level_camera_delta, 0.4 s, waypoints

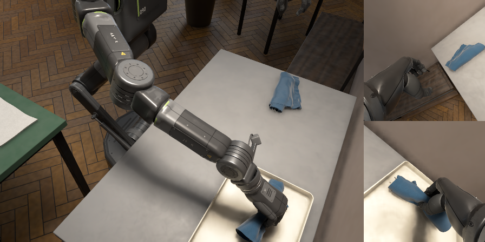R 237 732 313, 5 100 -2, 88 -5 -48, 2, tips 16 34 124, 21 52 126, 1 50 126, -13 49 122, -28 49 110. L 420 522 1020, 0 100 0, -84 0 54, 47, tips 15 -15 124, 21 -78 125, 4 -78 125, -13 -78 121, -28 -80 110. Base. Camera 767, 1 75 66, 100 -1 0

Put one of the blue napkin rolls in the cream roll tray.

R516511490491500485498t503536483i498478489m503490495r500498499l500500500 L500500500500500500501t500500500i500500500m500499500r500500500l500501499 B500500500
